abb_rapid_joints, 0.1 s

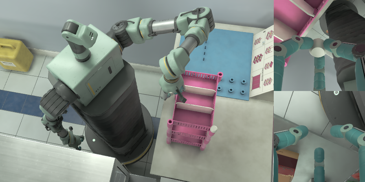R joints -25 11 -9 37 -139 17 117, -71 -290 479, -3 7 -100, 89 46 0, 40, tips 0 -28 147, 24 14 147, -24 14 147. L joints 116 33 -80 110 -108 131 -47, 387 128 1316, -1 1 -100, 12 -99 -1, 20, tips 0 16 145, 17 -9 145, -17 -10 145. Torso joints 504. Base. Camera 657 -257 2428, -32 25 -92, 75 65 -8
T_ROB_R: MoveAbsJ [-25.4,11.2,-9.2,36.5,-138.7,16.8,116.9], vmax, fine, tool0;
T_ROB_R: g_MoveTo 39.8;
T_ROB_R: Set_thumb [0.0,-28.1,146.5];
T_ROB_R: Set_index [24.2,13.7,146.6];
T_ROB_R: Set_middle [-24.2,13.8,146.6];
T_ROB_L: MoveAbsJ [115.9,32.6,-80.2,110.5,-107.8,130.8,-47.3], vmax, fine, tool0;
T_ROB_L: g_MoveTo 20.2;
T_ROB_L: Set_thumb [0.0,15.6,144.8];
T_ROB_L: Set_index [16.6,-9.4,145.2];
T_ROB_L: Set_middle [-17.1,-9.5,145.4];
Set_torso [504.4];
Set_base [0.0,0.0,0.0];

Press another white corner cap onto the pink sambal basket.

T_ROB_R: g_MoveTo 40.1;
T_ROB_R: Set_thumb [0.0,-28.3,146.7];
T_ROB_R: Set_middle [-24.2,13.7,146.6];
T_ROB_L: MoveAbsJ [114.1,22.9,-82.8,99.6,-110.2,127.4,-48.6], vmax, fine, tool0;
T_ROB_L: g_MoveTo 21.3;
T_ROB_L: Set_thumb [0.0,-11.7,127.1];
T_ROB_L: Set_index [-19.4,10.7,115.2];
T_ROB_L: Set_middle [20.2,10.3,115.5];
Set_base [-0.1,-0.2,0.0];
